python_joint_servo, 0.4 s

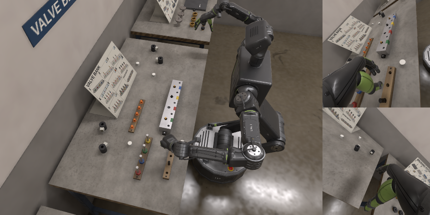R joints 108 105 -78 118 -89 83 -167, 333 -471 219, -1 -1 -100, 100 0 -1, 96, tips 15 -12 123, 23 106 124, 6 106 125, -10 40 66, -21 39 60. L joints 49 100 -56 98 130 -59 -61, 374 460 97, 4 -3 -100, -65 76 -5, 25, tips 15 -27 124, 24 -66 125, 6 -67 125, -10 -40 66, -21 -39 59. Torso joints 350. Base. Camera 281 1034 1212, 15 -59 -80, -97 -24 -1
right.servo_j([1.886, 1.832, -1.354, 2.051, -1.546, 1.449, -2.917])
right.gripper.move(0.096)
right.move_thumb(0.015, -0.012, 0.123)
right.move_index(0.023, 0.106, 0.124)
right.move_middle(0.006, 0.106, 0.125)
right.move_ring(-0.010, 0.040, 0.066)
right.move_little(-0.021, 0.039, 0.060)
left.servo_j([0.856, 1.741, -0.969, 1.710, 2.261, -1.032, -1.066])
left.gripper.move(0.025)
left.move_thumb(0.015, -0.027, 0.124)
left.move_index(0.024, -0.066, 0.125)
left.move_middle(0.006, -0.067, 0.125)
left.move_ring(-0.010, -0.040, 0.066)
left.move_little(-0.021, -0.039, 0.059)
torso.move(0.350)
base.move(0.000, 0.000, 0.000)

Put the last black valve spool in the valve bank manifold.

right.move_middle(0.005, 0.106, 0.125)
left.servo_j([0.855, 1.723, -1.010, 1.490, 2.344, -1.157, -1.285])
left.gripper.move(0.024)
left.move_ring(-0.010, -0.040, 0.065)
